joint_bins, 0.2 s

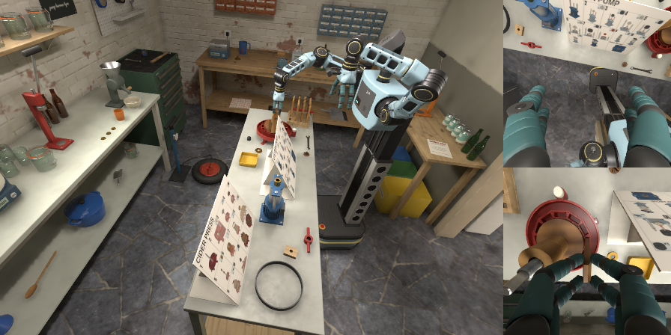R joints 111 22 -121 70 -64 76 139, 570 -142 247, 0 0 -100, 15 99 0, 7, tips 19 -11 131, 19 12 131, -19 11 131, -19 -12 131. L joints -4 140 35 97 -35 102 -58, 368 259 534, 0 0 -100, 0 -100 0, 112, tips 19 66 131, 19 -66 131, -19 -66 131, -19 66 131. Torso joints 812. Base. Camera 822 1283 1022, -6 -75 -66, -100 4 6

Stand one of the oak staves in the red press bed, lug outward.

126 128 127 128 127 126 128 0 128 128 128 128 128 128 128 128 128 128 128 128 128 128 128 128 128 128 128 255 128 128 128 128 128 128 128 128 128 128 128 128 128 128 128 128
